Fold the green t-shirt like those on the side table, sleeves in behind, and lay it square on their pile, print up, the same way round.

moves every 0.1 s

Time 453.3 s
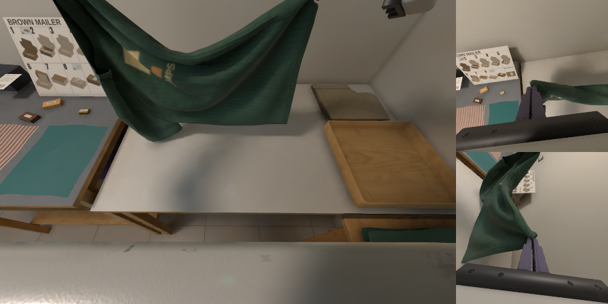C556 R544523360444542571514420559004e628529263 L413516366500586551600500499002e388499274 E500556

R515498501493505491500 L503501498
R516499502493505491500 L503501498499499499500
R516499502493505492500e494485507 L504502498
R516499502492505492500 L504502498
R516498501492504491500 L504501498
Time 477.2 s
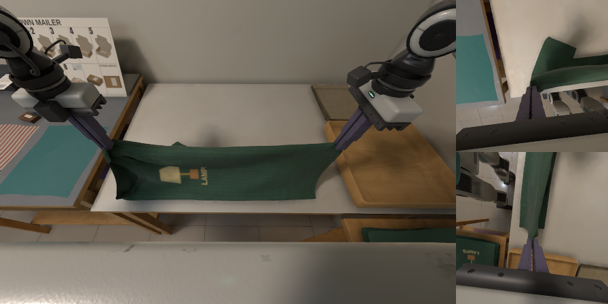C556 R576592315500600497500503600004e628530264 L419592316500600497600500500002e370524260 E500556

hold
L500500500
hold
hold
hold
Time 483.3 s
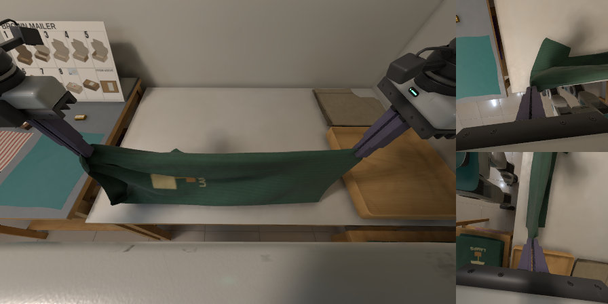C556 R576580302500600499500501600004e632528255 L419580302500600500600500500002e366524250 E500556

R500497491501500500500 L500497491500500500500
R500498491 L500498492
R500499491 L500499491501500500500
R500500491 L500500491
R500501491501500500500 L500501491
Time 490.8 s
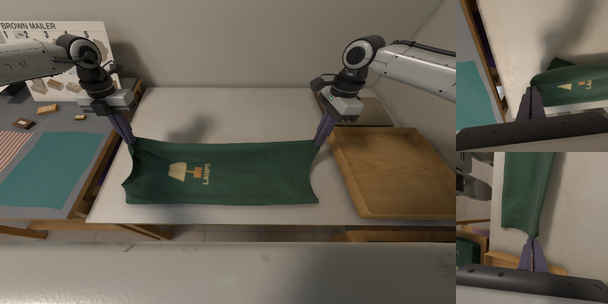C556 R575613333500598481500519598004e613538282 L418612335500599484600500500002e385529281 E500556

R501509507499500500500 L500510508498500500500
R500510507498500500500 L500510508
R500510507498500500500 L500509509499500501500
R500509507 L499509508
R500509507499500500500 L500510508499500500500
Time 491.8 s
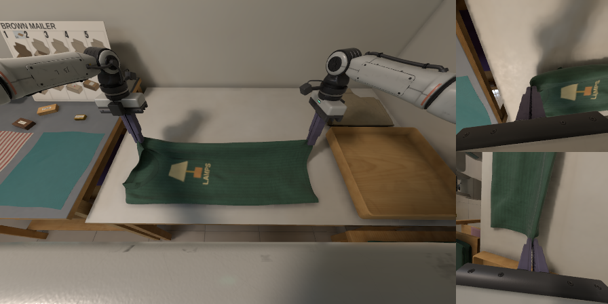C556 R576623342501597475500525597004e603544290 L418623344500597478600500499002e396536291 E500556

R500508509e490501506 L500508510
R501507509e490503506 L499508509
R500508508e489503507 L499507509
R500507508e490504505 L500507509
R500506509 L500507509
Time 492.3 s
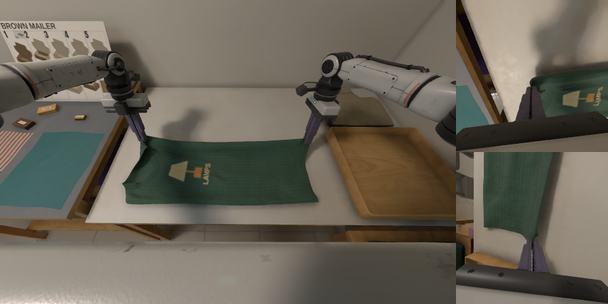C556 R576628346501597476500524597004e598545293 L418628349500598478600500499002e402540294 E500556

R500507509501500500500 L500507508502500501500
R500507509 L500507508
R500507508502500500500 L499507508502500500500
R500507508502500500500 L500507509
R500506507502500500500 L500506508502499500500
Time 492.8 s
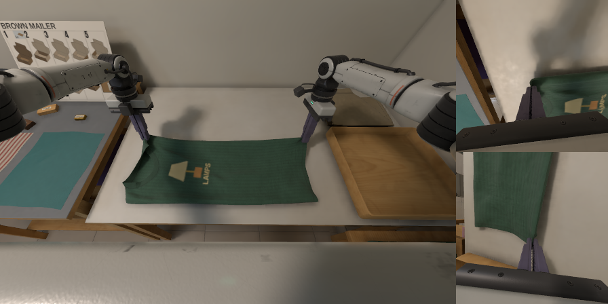C556 R576631351501597478500522597004e593548295 L418631353499598480600501499002e407543296 E500556

R500506507502500500500 L500506507502500500500
R501506506 L499506506502500500500
R501506506502500500500 L500506506503500500500
R500506506 L500506507503500500500
R500506505502500500500 L500506506502500500500
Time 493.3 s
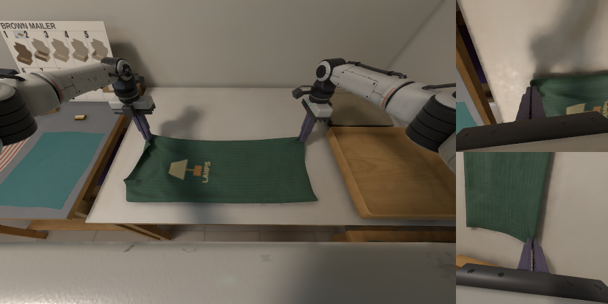C556 R576635355500598481500519598004e590549296 L418635357500599484600500500002e409545297 E500556

R500506505502500500500 L500506505502500500500
R501505505502500500500 L500505504502499500500
R500505504502500500500 L499505504502499500500
R499505504502500500500 L500505504502500500500
R500505503502500500500 L500505504502500501500
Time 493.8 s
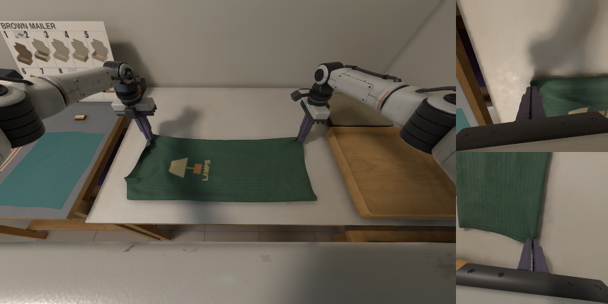C556 R576638357500599485500515599004e589551296 L418638360500599488600500500002e410547297 E500556

R500503502
hold
hold
hold
hold
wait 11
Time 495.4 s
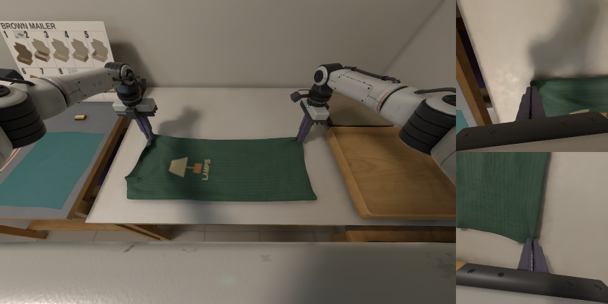C556 R576639358500599486500514599004e589551296 L418638360499599489600501500002e410547297 E500556

L500500500500500497500
L500500499501500495500
L500501498501500494500
R500501499 L500501498501500494500
L500501498500500494500
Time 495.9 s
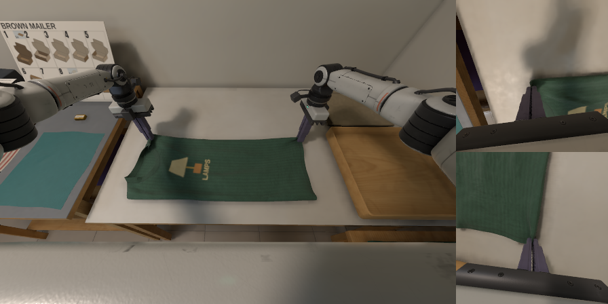C556 R576639357500599486500514599004e589551296 L418639360509599490600491500002e407547296 E500556

R500501500500500500510 L501500499500500494510
R500500500500500500505 L500500499501500495506
R499500500500500500512 L499500499501500495510
R500500500 L499500499501500495500
R500500500500500500509 L500500499501499495505
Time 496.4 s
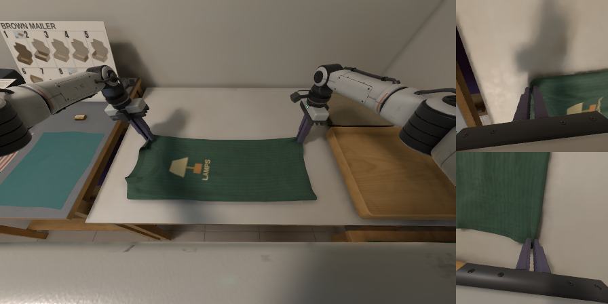C556 R576639357500599486500514599008e589551296 L418639359518598492598481500007e404549294 E500556

L499500499501500495500
R500500500500500500521 L498500499501500496507
R501500500 L497500499501500496500
R502500500501500500507 L496500500501500496504
R503499501 L494500500501499497500
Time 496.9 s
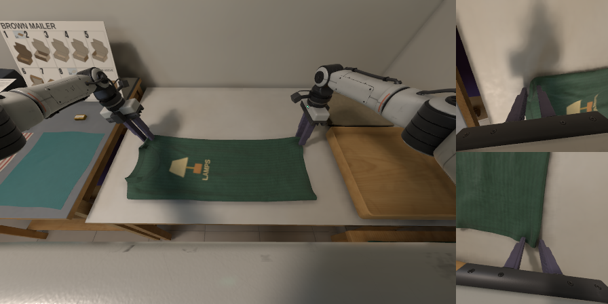C556 R576639357500599487500513599036e590551296 L417639359526596493596474500026e401550292 E500556

R504499501500500500506 L494500500501499497503
R504499501500500500500 L493500500501500497500
R505499500501500500505 L492500499500500498503
R507498500 L490499499500500499500
R508497500501500500505 L488498500
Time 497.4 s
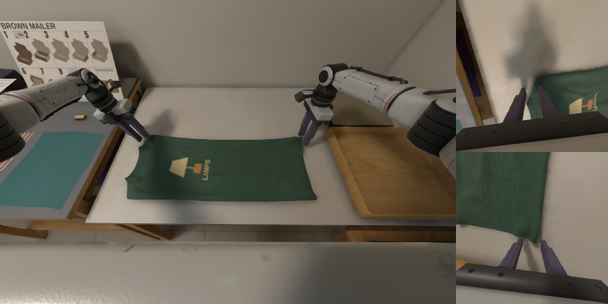C556 R579638358500599488500512599052e592551295 L412638358530595494595470500032e400551291 E500556

R508496500502500500500 L487498500501500500500
R509496500502500500503 L488498499501500500505
R507495500 L489497498501499501500
R506494499501499500500 L491496498501498502503
R505491499502498500500 L492494499501498503500
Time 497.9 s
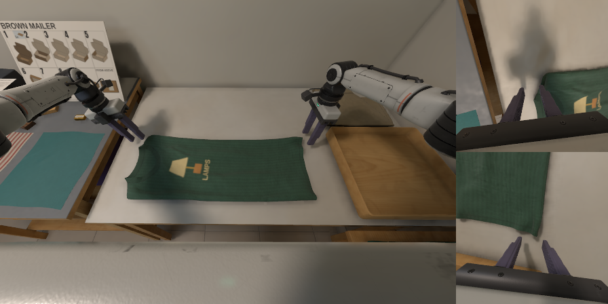C556 R583635357501600491499509600055e597549293 L406637358528596497596472501040e396550289 E500556

R505489498502497500503e513490494 L493490498501498503503
R504487498502497501500 L494488497501498504500
R503486498502497501500 L494486497501498504503
R502486499501497500500 L495486497501498504500
R501488498501496500500 L496486497501497503503
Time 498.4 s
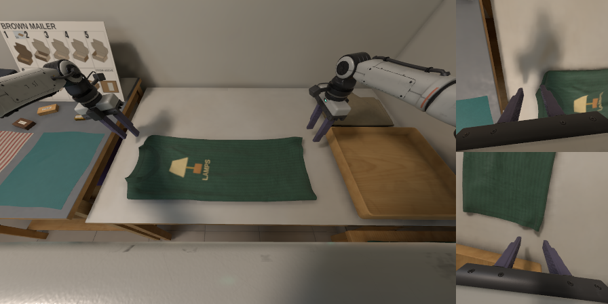C556 R585628357500600495493505600058e603545290 L403630356521598500598479504049e389544285 E500556

R500488498501493500500 L498488496500494503500
R499488498501491500503 L500488496499491504500
R497489497501490500500 L502488496499490504500
R496489497501490501500 L503489495499491504505
R495489497501490501500 L504488494499491503500
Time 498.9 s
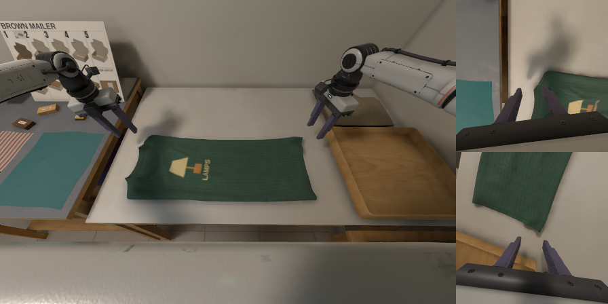C556 R584622355500600497476503597061e607542287 L403623354514599502597486520054e384538281 E500556

R494489497501490500504 L506488494498491503503e497487497
R492489496500490500500 L507489493498490504500
R491490496500491500500 L509489494499491504500
R490490496501491500500 L510489493499491503500
R490490496501491501500 L511489492499491503505
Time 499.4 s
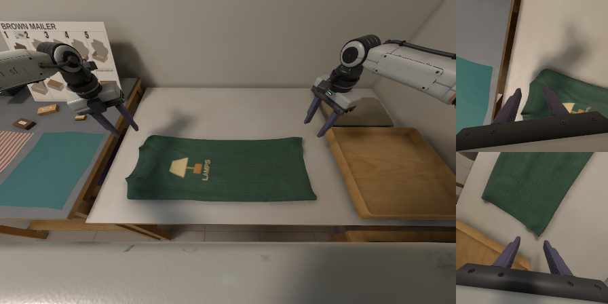C556 R579616353501600499458501591062e609540286 L408617350507600502592493538062e382533279 E500556

R489490495500491501500 L511489492499491503500
R488491495500491500500 L513489493498492503500
R487491495501491500500 L513490493498492503500
R488492496501492500500 L513491492499492503500
R493495498500495500500 L508494495500495502500
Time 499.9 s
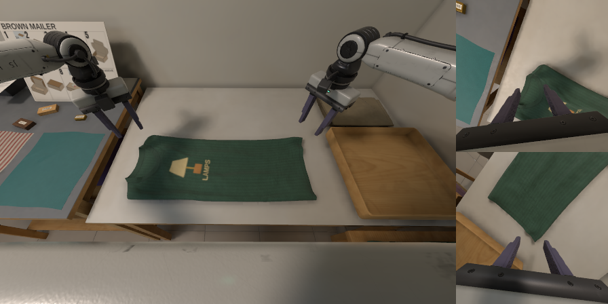C556 R573612351501600500444500583062e610538286 L415612346501600501586499552062e382529279 E500556

L502498498500499501503
R500500500
hold
hold
hold
hold
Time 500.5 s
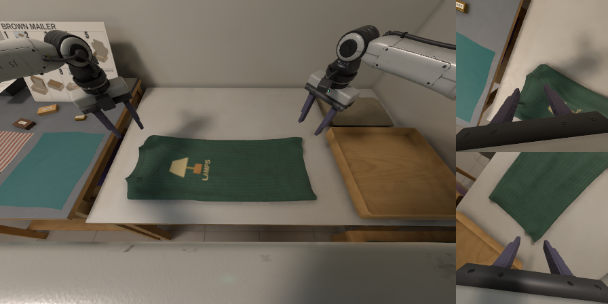C556 R573611351501600500444500583062e610537286 L415611346500600501586500552065e383529279 E500556

R498500499500493500500e501495499 L503500499500501500500
R496500498500486500500 L506500497500502500500
R496500498500483500500 L507500495501502500500
R495500498500482500500 L507500495501502500500
R495500498500482500500 L507500495500503500500
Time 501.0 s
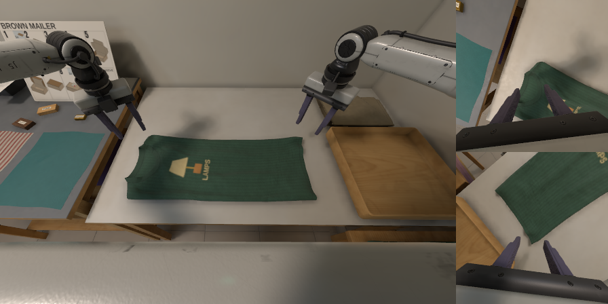C556 R571611350500600500426500567062e610536286 L418611344500600502587499549065e382529279 E500556

R495500498500483500500 L507500495500503500500
R495500498500483500500 L507500495501502500500
R494500498500482501500 L507500495501502500500
R493500498500482501500 L507500495501503500500
R494500498500483500500 L508500495
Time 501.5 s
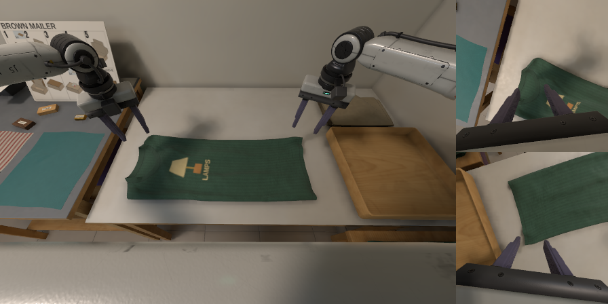C556 R568611349500600500409500541062e609537286 L421611342500600503589499545065e381528278 E500556

R494500498500483500500 L509500495501502500500
R493500498500483500500 L509500495501503500500
R493500497500483500500 L508500494500503500500
R493500497500482500500e498497502 L508500494500502500500
R493501498500482500500e497495503 L510500494501503500500
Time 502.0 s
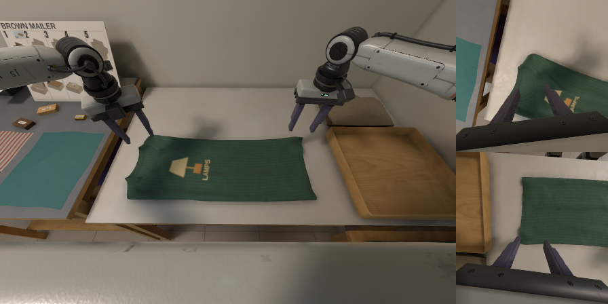C556 R564611347500600500400500505062e608537287 L426611338500600504591498541065e381528277 E500556

R492500499500482500500e497498503 L510500494501503500500e500497500
R492500498499482500500 L509500494501503500500
R492500497499483500500 L509500494501503500500
R491501498500483500500 L510501494501503500500
R491501499500482501500 L511501493501503500500
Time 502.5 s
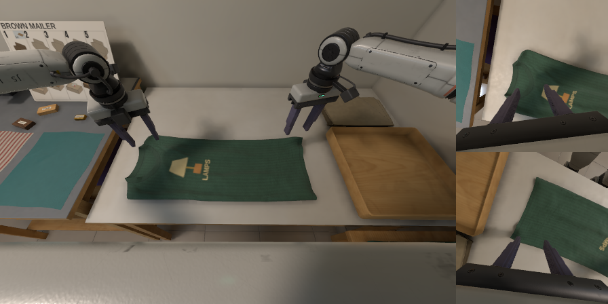C556 R559611346500600499404500471062e607536288 L431611335500600506594498535065e381527277 E500556

R490501498499482501500 L511501493501503500500
R490501498499482500500 L511501493501503500500
R489502498500482500500 L511501493501503500500
R490502498500482501500 L511502493501503500500
R489502498499482501500 L512502493501503500500
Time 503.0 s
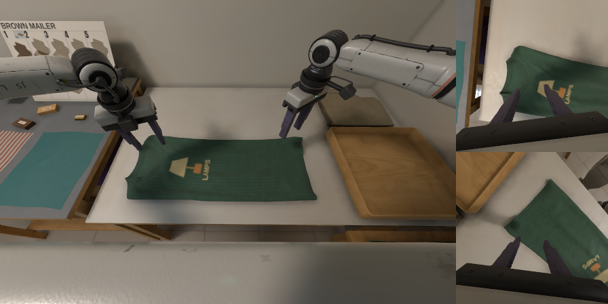C556 R554612345499600498418499443062e604537290 L437612331500600508595497530065e382527278 E500556

R489502499499483500500 L512502493501503500500
R488502499499483500500e492498505 L512502493501503500500
R489502498500482500500e494497504 L512502493501503500500
R488502498500482500500 L512502494501503500500e504498504
R488502499499482501500 L512502494501503500500
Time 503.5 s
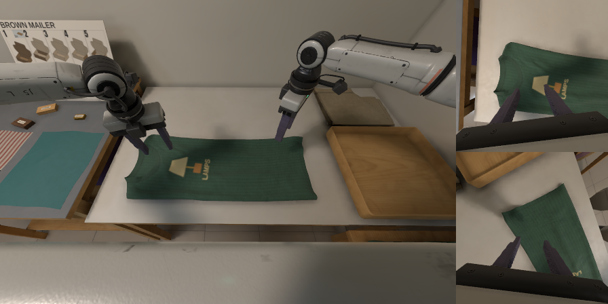C556 R547613344500600497445497417062e600537293 L444613327500599511597497524065e383527280 E500556

R487502499499482501500 L513502494501503500500
R487503498499482501500 L513503493501503501500
R486502499500482501500 L513502494501503501500
R486502499500482501500 L514503494501503500500
R486503498499482501500 L515503494501503500500
